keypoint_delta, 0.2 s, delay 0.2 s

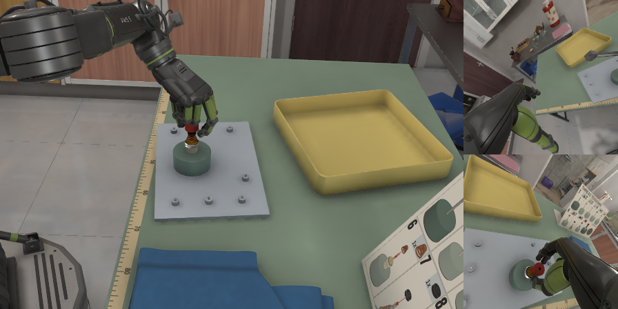R -56 565 871, -1 100 0, 89 1 -45, 33, tips 15 22 124, 23 70 125, 6 70 125, -10 41 62, -22 40 57. L -243 353 1132, 0 100 0, -93 0 -36, 96, tips 15 12 123, 21 -106 124, 4 -106 125, -13 -107 122, -28 -104 102. Base. Camera 674, 2 59 81, 100 -4 0

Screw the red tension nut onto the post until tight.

R498500499502499461498499543t500501501i500499500m500500500r500500503l501499502 L500500500 B500500500
